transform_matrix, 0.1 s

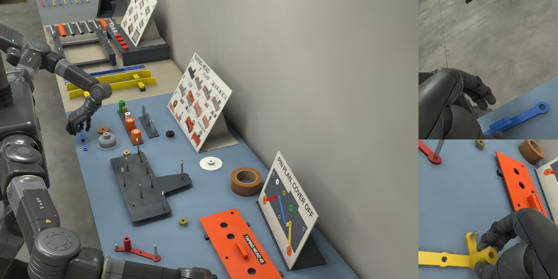R 379 -554 39, 0 0 -100, 58 81 0, 11, tips 16 33 124, 25 59 125, 5 59 125, -10 36 60, -22 40 52. L 217 397 56, 0 17 -99, 100 0 0, 38, tips 15 -21 124, 24 -73 125, 7 -74 125, -10 -41 66, -21 -39 59. Base. Camera 128 -1243 1063, 32 76 -56, 92 -38 1
right matrix: -0.814 0.581 0.002 0.379 0.581 0.814 -0.001 -0.554 -0.002 0.000 -1.000 0.039; gripper: 0.011; thumb: 0.016 0.033 0.124; index: 0.025 0.059 0.125; middle: 0.005 0.059 0.125; ring: -0.010 0.036 0.060; little: -0.022 0.040 0.052
left matrix: 0.003 1.000 0.001 0.217 0.985 -0.003 0.172 0.397 0.172 0.000 -0.985 0.056; gripper: 0.038; thumb: 0.015 -0.021 0.124; index: 0.024 -0.073 0.125; middle: 0.007 -0.074 0.125; ring: -0.010 -0.041 0.066; little: -0.021 -0.039 0.059
base: 0.000 0.000 0.000

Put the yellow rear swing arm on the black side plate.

right matrix: -0.814 0.581 0.001 0.379 0.581 0.814 -0.002 -0.554 -0.002 -0.001 -1.000 0.039; gripper: 0.000; thumb: 0.018 0.059 0.113; index: 0.021 0.045 0.120; middle: 0.005 0.046 0.119; ring: -0.010 0.037 0.060; little: -0.021 0.041 0.053
left matrix: 0.003 1.000 0.001 0.217 0.985 -0.003 0.172 0.397 0.172 0.001 -0.985 0.056; ring: -0.010 -0.040 0.067; little: -0.021 -0.039 0.060
